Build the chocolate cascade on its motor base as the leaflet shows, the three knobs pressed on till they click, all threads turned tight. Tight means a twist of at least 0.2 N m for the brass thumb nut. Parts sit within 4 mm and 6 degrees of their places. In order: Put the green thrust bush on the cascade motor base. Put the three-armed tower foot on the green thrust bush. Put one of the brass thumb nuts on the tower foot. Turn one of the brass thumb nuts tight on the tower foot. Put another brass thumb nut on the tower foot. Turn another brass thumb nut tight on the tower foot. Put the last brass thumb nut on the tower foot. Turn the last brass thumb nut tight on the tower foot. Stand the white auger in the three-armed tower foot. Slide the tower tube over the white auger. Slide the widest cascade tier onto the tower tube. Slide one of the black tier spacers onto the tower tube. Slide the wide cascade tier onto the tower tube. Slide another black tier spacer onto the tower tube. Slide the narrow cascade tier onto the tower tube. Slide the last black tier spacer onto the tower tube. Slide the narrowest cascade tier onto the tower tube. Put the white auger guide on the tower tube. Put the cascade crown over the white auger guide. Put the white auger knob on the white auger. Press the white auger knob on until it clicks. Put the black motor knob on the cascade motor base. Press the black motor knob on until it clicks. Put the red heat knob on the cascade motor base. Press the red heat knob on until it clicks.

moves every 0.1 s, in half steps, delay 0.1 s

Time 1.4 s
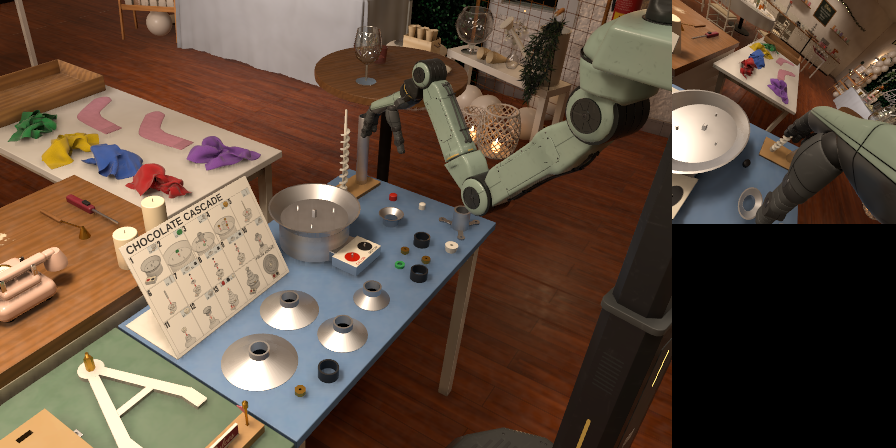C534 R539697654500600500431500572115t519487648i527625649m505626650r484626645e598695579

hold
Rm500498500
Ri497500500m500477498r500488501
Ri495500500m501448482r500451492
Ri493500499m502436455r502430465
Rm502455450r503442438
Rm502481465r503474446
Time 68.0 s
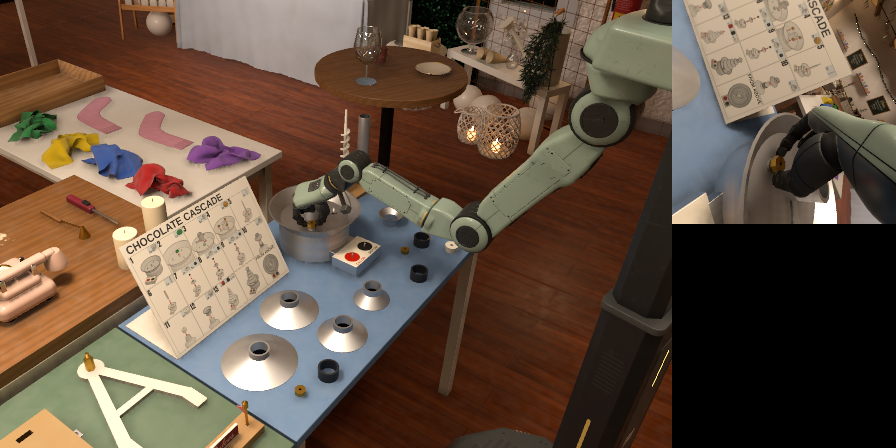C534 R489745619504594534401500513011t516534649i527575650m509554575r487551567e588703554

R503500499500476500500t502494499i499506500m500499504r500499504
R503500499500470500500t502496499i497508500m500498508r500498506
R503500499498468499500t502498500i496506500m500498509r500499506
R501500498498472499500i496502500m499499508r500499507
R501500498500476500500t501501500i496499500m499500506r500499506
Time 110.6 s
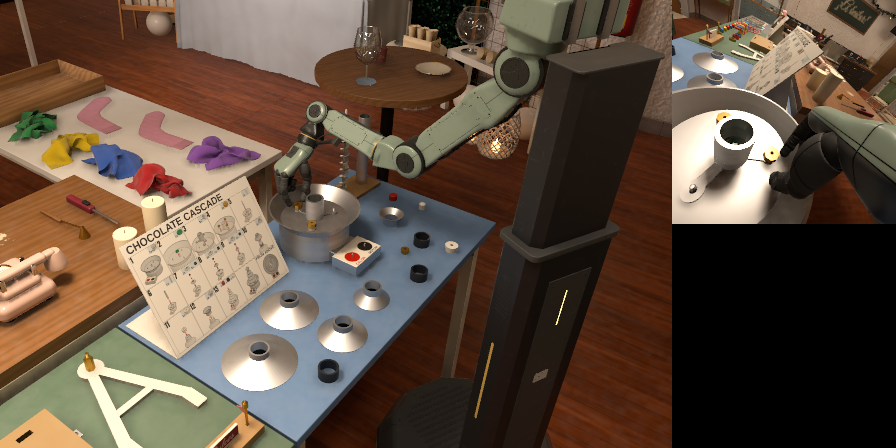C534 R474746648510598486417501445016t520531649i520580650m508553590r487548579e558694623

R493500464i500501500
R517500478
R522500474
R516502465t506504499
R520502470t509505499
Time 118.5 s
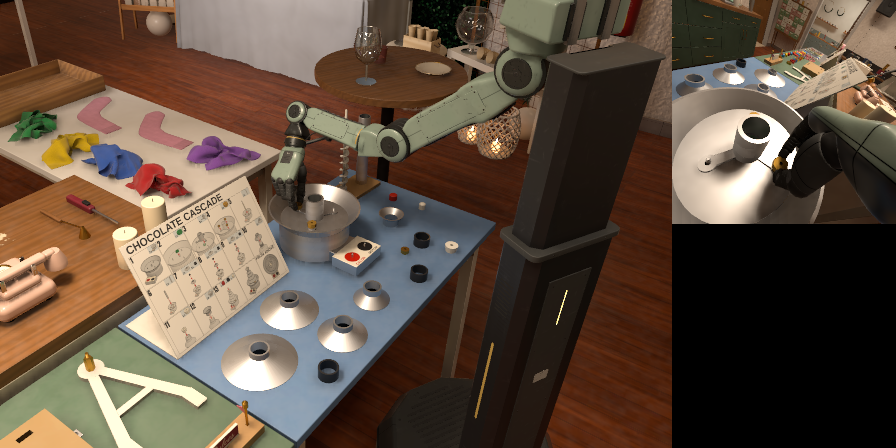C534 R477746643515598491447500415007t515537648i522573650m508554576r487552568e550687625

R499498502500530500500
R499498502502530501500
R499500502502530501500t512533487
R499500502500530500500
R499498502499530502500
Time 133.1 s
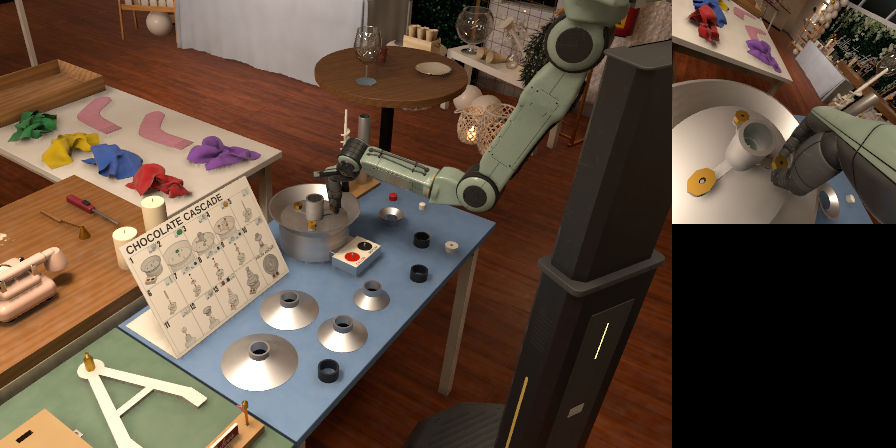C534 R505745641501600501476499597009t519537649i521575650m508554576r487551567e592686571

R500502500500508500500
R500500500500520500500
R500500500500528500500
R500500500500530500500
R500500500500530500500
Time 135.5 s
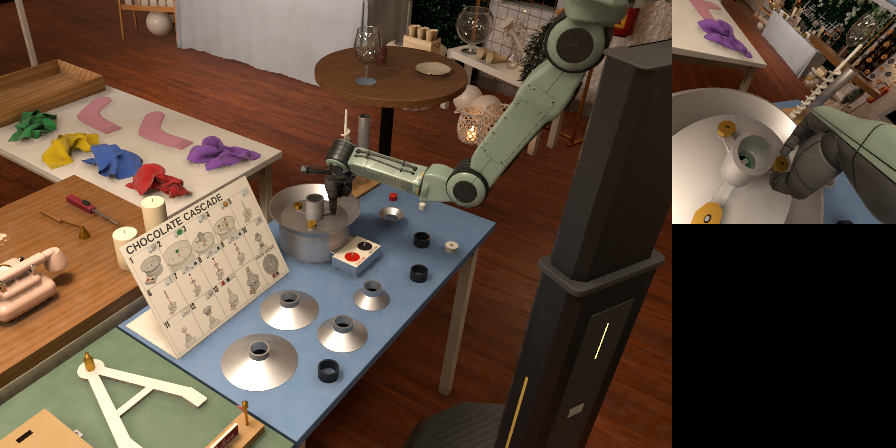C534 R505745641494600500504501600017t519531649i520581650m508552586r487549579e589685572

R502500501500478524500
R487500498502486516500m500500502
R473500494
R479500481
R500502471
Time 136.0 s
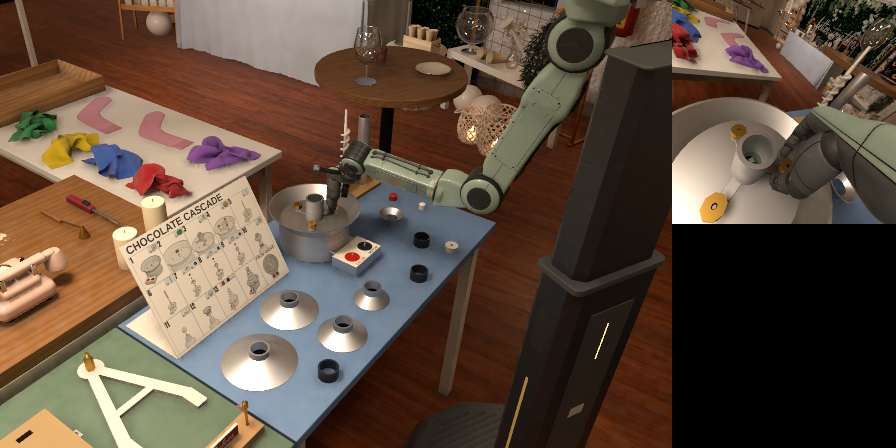C534 R501745640483599499493500600017t519531649i520581650m508552589r487548580e594687570

R519500486
R531498504
R538502504
R539502495i499494499
R532502507i499492498
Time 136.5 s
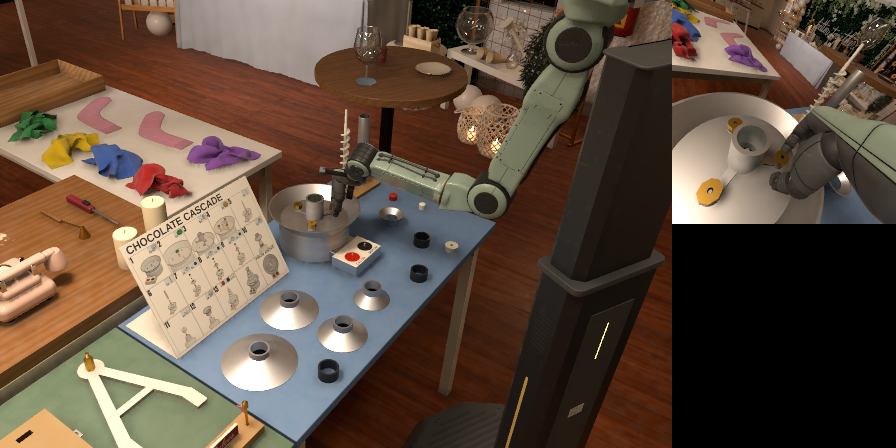C534 R508745638483598499493500600019t519531649i520587651m508552589r487548580e600689567

R521500526i500491498
R500500539i500496499
R483502539i500501500
R474502516
R470498494
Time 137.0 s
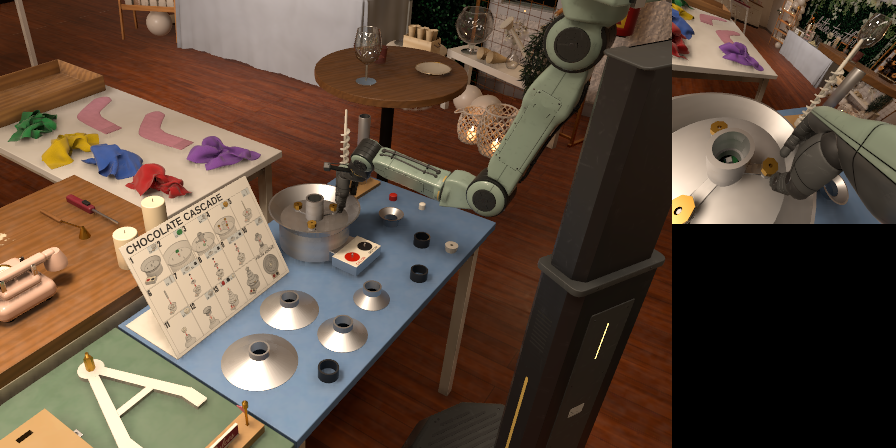C534 R508745645483599498493501600019t515528649i520580650m508552589r487548580e597688570

R465498495t505503499
R463498504t507505499
R468500493t508508499
R476500474t506510499
R500500461t502505499
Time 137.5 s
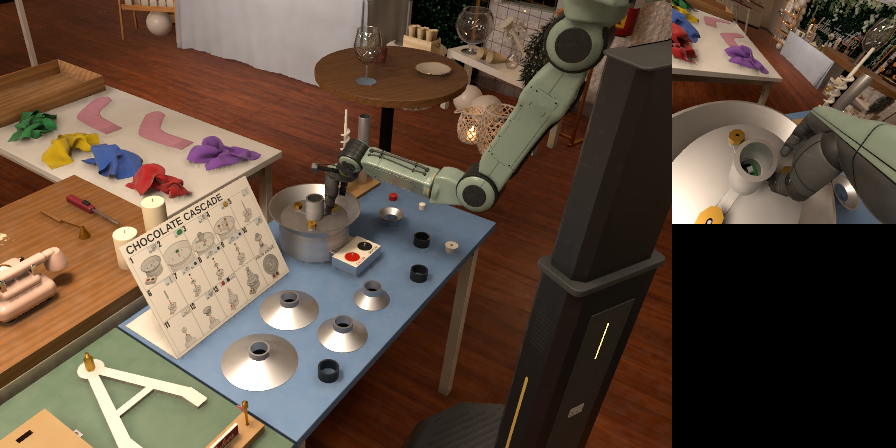C534 R500745642483599499493500600016t521531648i520581650m508552589r487548580e592686572

R519498462t499500500
R527498482t499497501
R529500503t498497501
R537504503
R539502495i499493499
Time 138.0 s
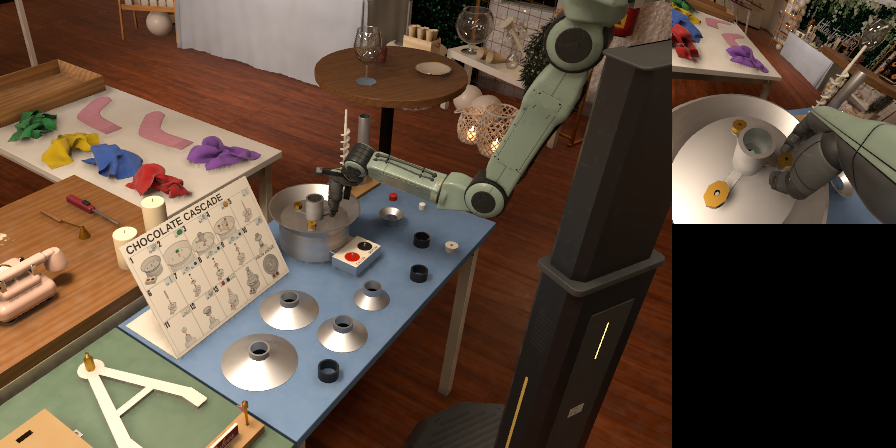C534 R505745638482598499493500600019t520531649i520587650m508552589r487548580e598688568

R534502506i499492499
R521500526i500491499
R500500539i500496500
R481502538i500501500
R473502518
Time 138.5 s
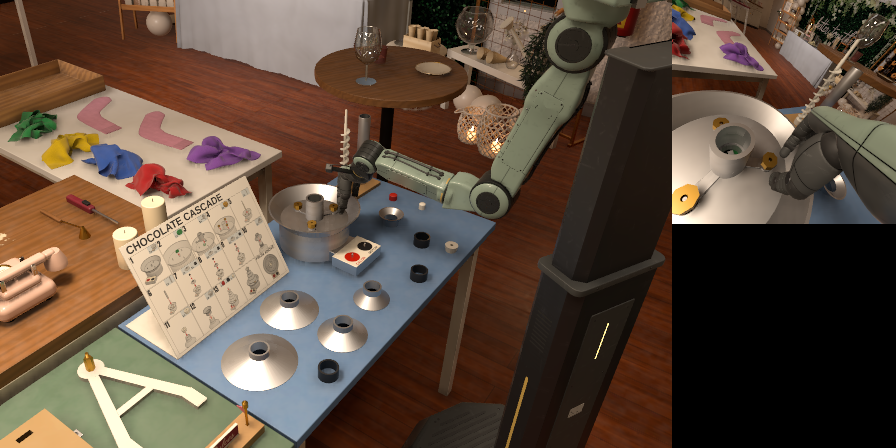C534 R509745643483598499493500600016t520531649i520579650m508552589r487548580e600689568

R471498497
R466498496t505505499
R463500504t507506499
R467500492t507508499
R476500474t506510499
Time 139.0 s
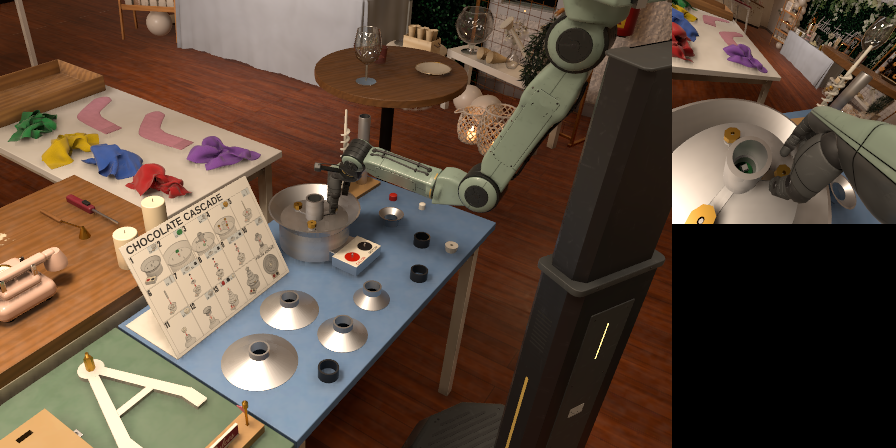C534 R501745643483599499493500600018t520529649i520581650m508552589r487548580e592686572

R500500461t502505499
R519498462t499500500
R527498482t499497501
R531502504t498497501
R537504503
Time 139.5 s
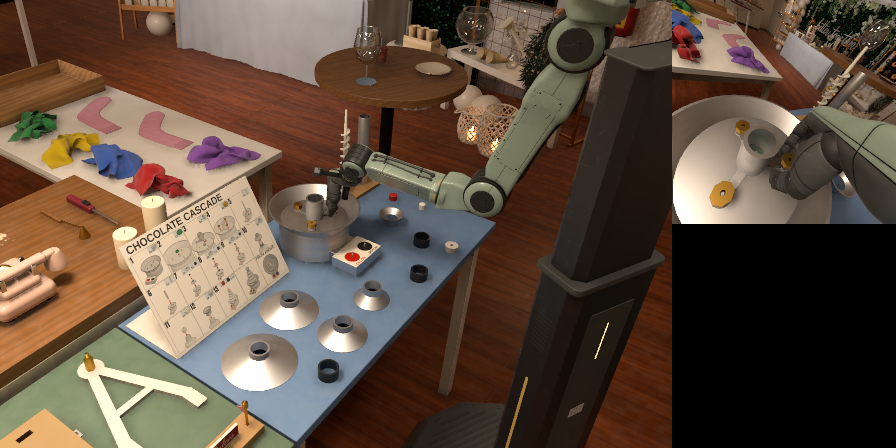C534 R504745638482598499493499600018t520532649i521586651m508552589r487548580e597688568

R539502495i499494499
R534502506i499492499
R521500526i500491499
R499500540i500496500
R481502538i500501500
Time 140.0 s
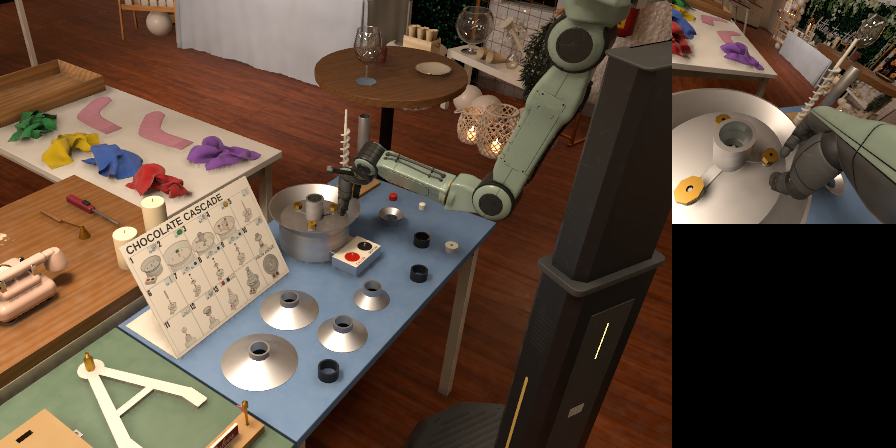C534 R511745641483598499493500600016t520531649i520579650m508552589r487548580e601689567

R474502516
R470498494
R466498496t505504500
R462500506t507505500
R466500494t507508499
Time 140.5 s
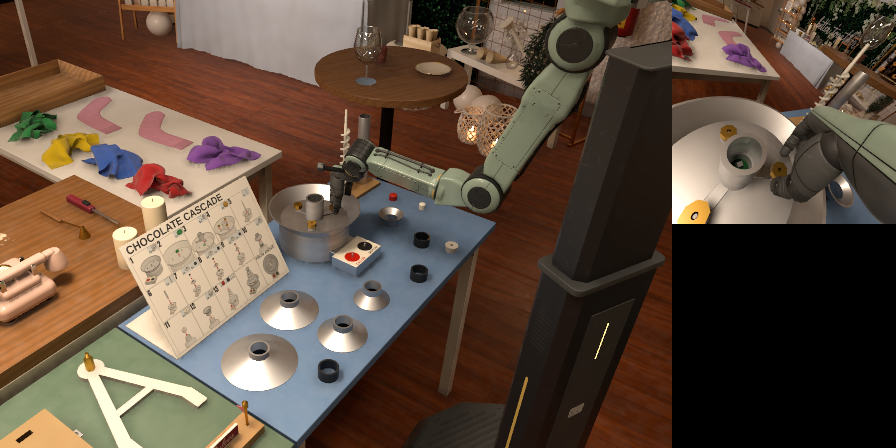C534 R503745644483599499493500600023t517524650i520580650m508552589r487548580e593686572

R476500474t506510498
R501500460t502505499
R520498460t499500500
R527498482t499498501
R531502504t498498501
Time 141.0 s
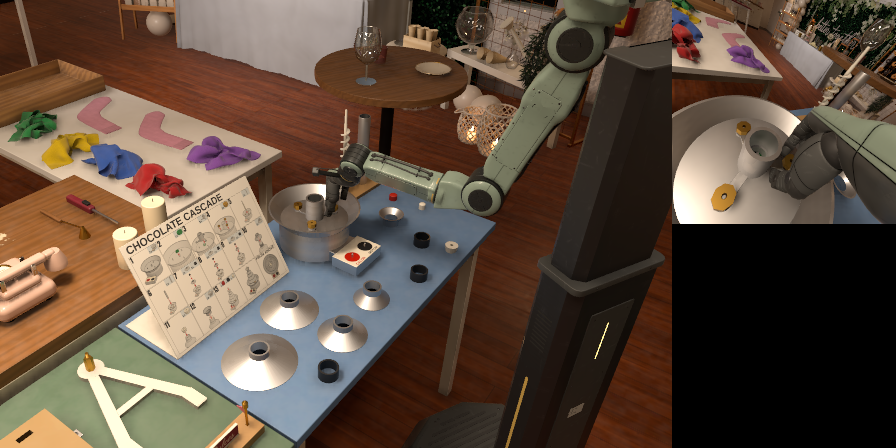C534 R502745637482598499493499600016t521533648i521584651m508552589r487548580e595687569

R537504506t499498500i499495499
R539502495t499499500i499493499
R533500505i499492499
R521500526i500492499
R500500539
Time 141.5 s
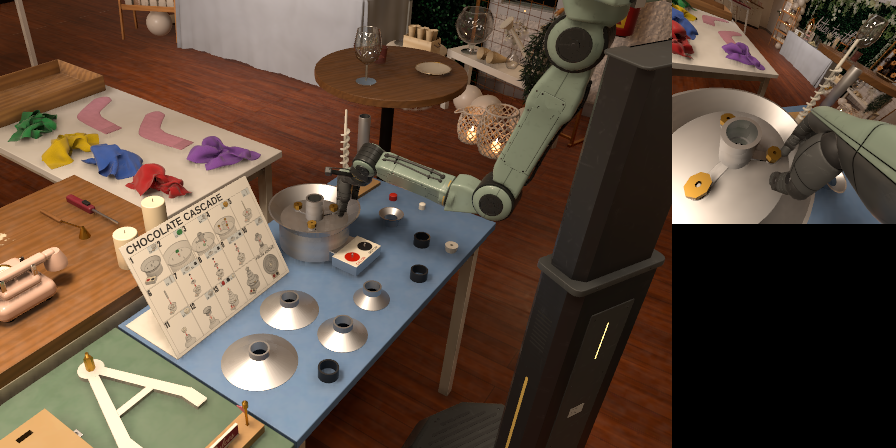C534 R511745640483598499493500600016t520531649i520580650m508552589r487548580e601689567

R481502538i500501500
R473502518
R472498495i500502500
R467498495t505504500
R463500504t507505500
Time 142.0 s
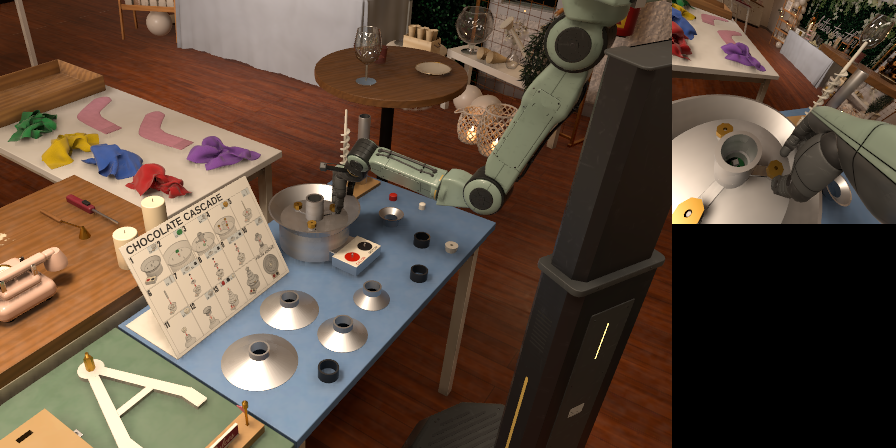C534 R505745644483599498493500600021t514526649i520581650m508552589r487548580e595687571

R466500494t508507499
R474500478t506510499
R490500479t502505499
Rt499500500
hold
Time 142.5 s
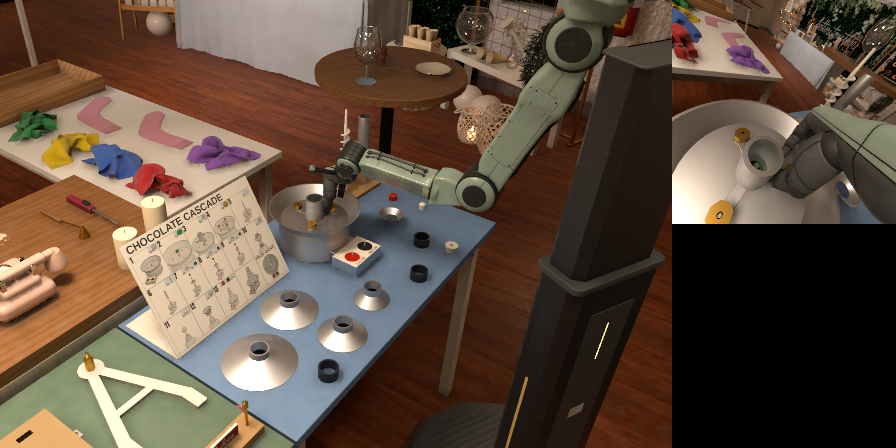C534 R500745641483599499493500600013t521534648i520581650m508552589r487548580e592686571

R498502499t499497501
R499502497t499497501
R507502483
R518502471499502502500t500498500
R526500484
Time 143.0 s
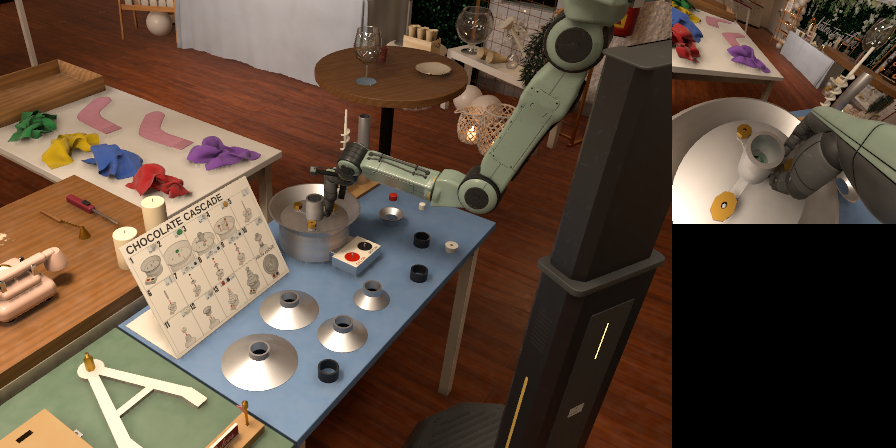C534 R501745637482598499494500600017t519531649i520581650m508552589r487548580e594687569

R529500503t500501500
R537502503t500501500
R539502495i499494499
R534502506i499491499
R522500527i500490499
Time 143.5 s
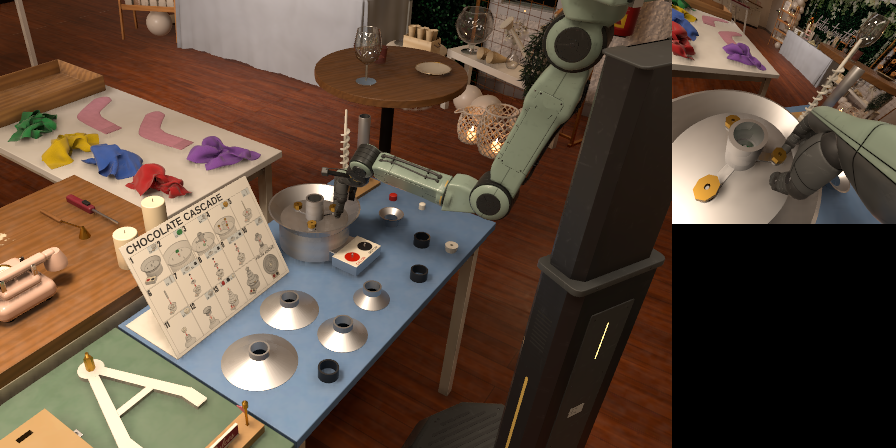C534 R509745638482598499494500600018t519531649i520584650m508552589r487548580e601689567

R500500539i500494499
R481502538i499500500
R473502518i500502500
R471498497
R466498496t506505500
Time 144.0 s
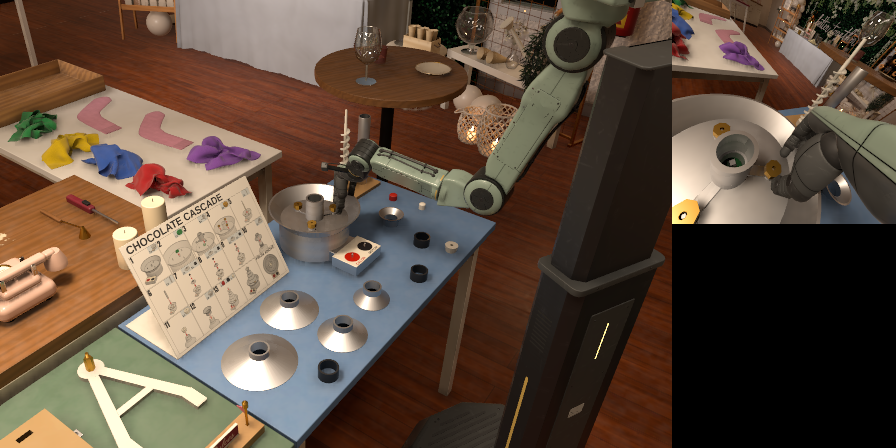C534 R507746644483598498494501600020t514527649i520580650m508552589r487548580e597688570

R463498504t507506499
R467500492t507508499
R476500474t505510498
R500500461t501503499
R519496462500500500500t500499500
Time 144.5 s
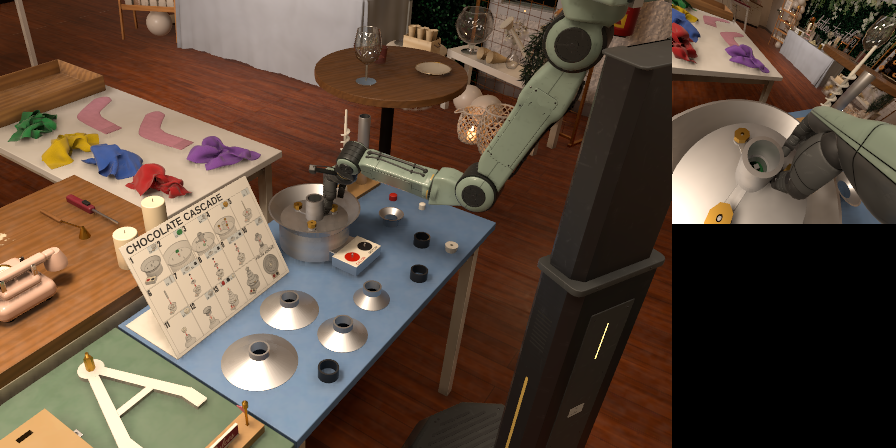C534 R500746639482598499494500600012t521536647i521580650m508552589r487548580e593686570

R527498482t500496501
R529502503t498497501
R537504503
R539502495i499494499
R534502506i499492499
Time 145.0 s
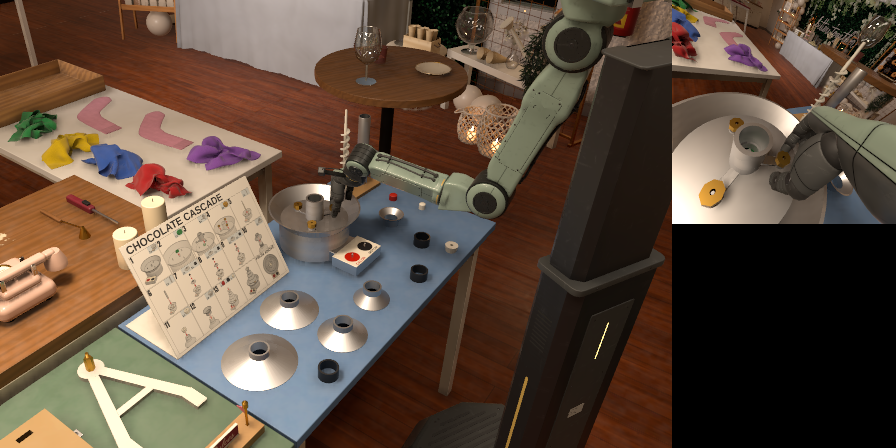C534 R506745638482598499494500600020t520531649i520587651m508552589r487548580e598688568

R522500525i500491499
R501500537
R481502538i500501500
R473502518
R472500495
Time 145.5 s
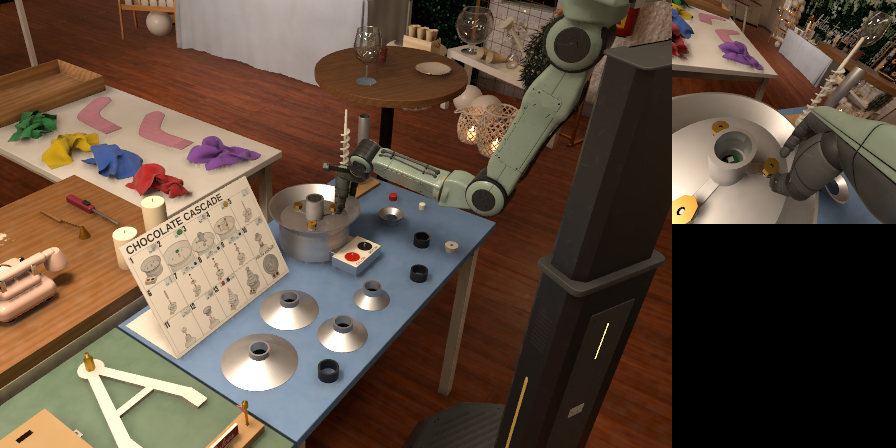C534 R507746644483599498494501600020t515527649i520580650m508552589r487548580e597688570

R466500496t506505500
R464498507t506506500
R468498493t507508499
R478498473t504510499
R500500461t501504499
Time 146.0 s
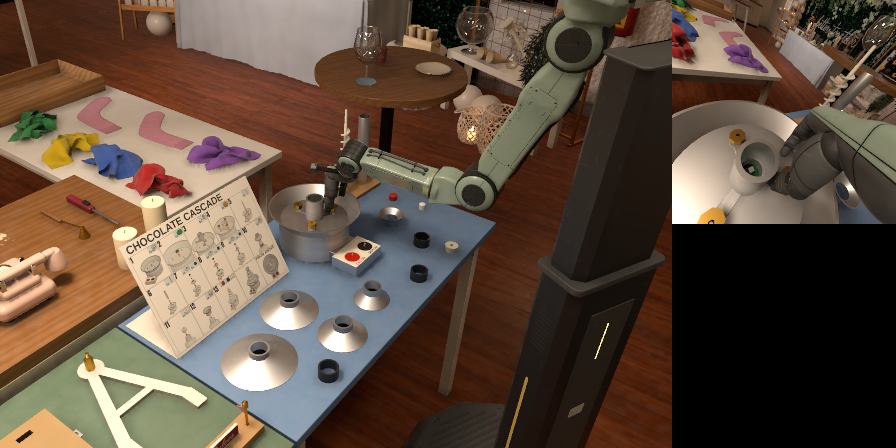C534 R500746642483598498494501600016t521532649i520581650m508552589r487548580e592686572

R517498461t500499500
R527500482t500496501
R529500503t499497501
R537504503t499498500
R539504495i499494499
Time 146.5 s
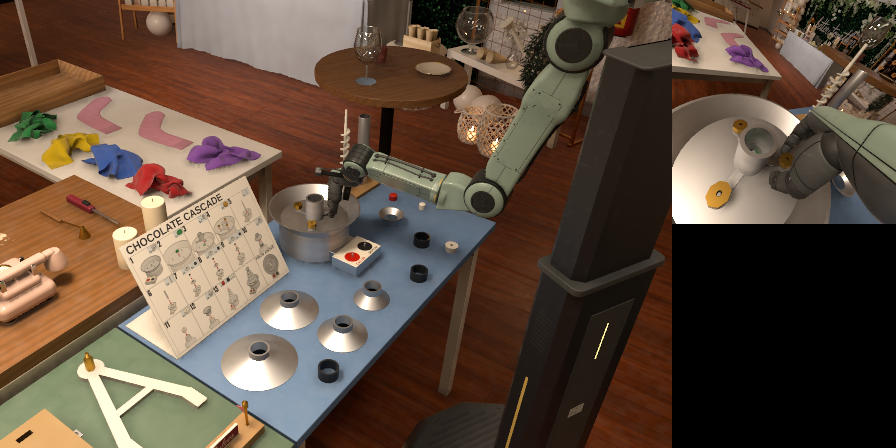C534 R504745638482598499493500600019t520531649i521586651m508552589r487548580e596688568

R536502508i499492499
R524500526i500490498
R501500537i500495499
R481502538i500501500
R473502518
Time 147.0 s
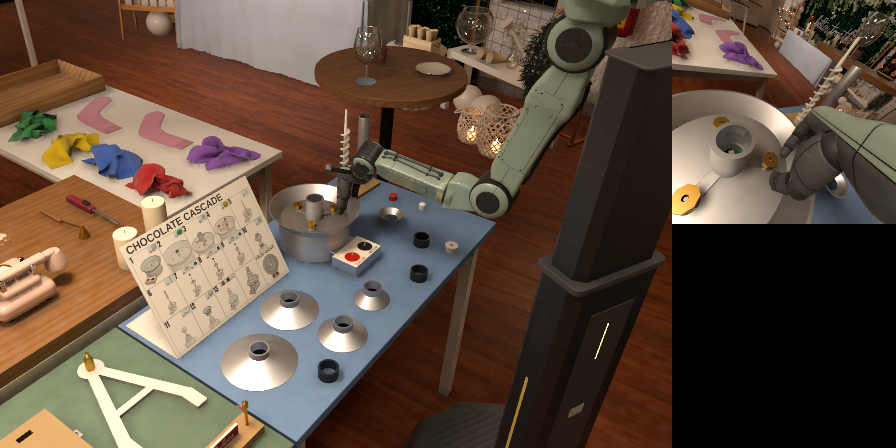C534 R509746643482598498494501600015t520531648i520579649m508552589r487548580e600689569

R471498497
R466498496t505505500
R463498504t505506500
R467500492t506509499
R479500474t504510499
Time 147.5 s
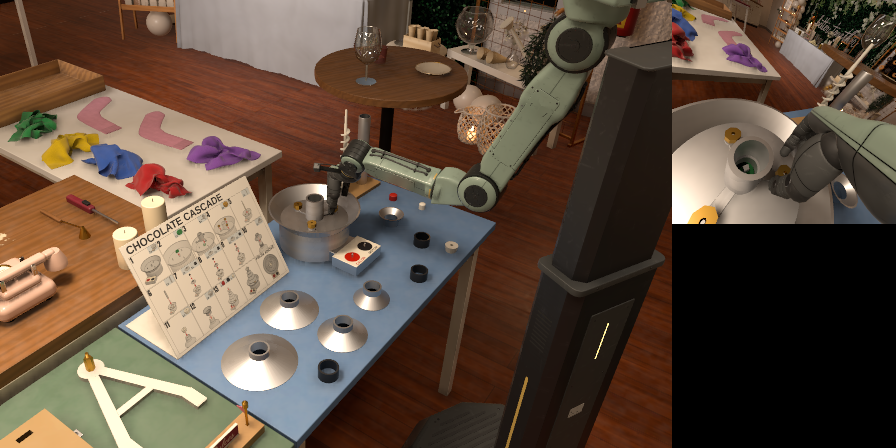C534 R500746643483598498494501600017t520530649i520581650m508552589r487548580e592686572

R500500461t501504499
R517498461t500499500
R527498482t500496501
R530500506t499497501
R535504505
